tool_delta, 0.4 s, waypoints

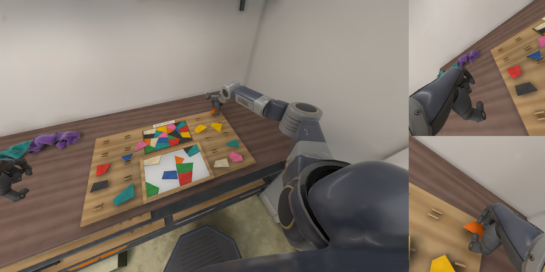R 64 535 657, -6 100 -2, -28 0 96, 15, tips 17 25 106, 17 67 108, 6 44 73, -10 40 65, -22 39 58. L -527 407 159, 0 100 0, 51 0 -86, 31, tips 16 -15 107, 16 -78 108, 6 -44 74, -10 -40 66, -21 -39 59. Base. Camera 1418, 0 76 65, 100 0 0

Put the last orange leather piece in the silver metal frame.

R523482487502500488499t500500500i500499499m500500500r500500500l500500501 L500500500500500500501t499500500i500500500m500500499r500500500l500500500 B500500500
